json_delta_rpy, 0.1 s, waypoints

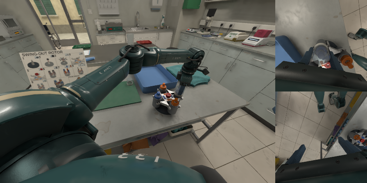R 371 -190 332, 0 0 -100, 0 100 0, 110. L 599 81 126, 0 1 -100, -97 -23 0, 52. Base. Head 35 41. Camera 99 48 486, 62 43 -66, 57 -82 0

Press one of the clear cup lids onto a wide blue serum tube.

{"right": {"position": {"x": -0.2, "y": 0.0, "z": 0.2}}, "left": {"position": {"x": 0.0, "y": 0.0, "z": 5.0}, "rotation": {"roll": -0.2, "pitch": -0.5, "yaw": -0.2}, "grip": 0.38}, "base": {"forward": -0.3, "left": 0.0, "turn_left": 0.0}, "head": {"pan": -0.8, "tilt": -0.3}}
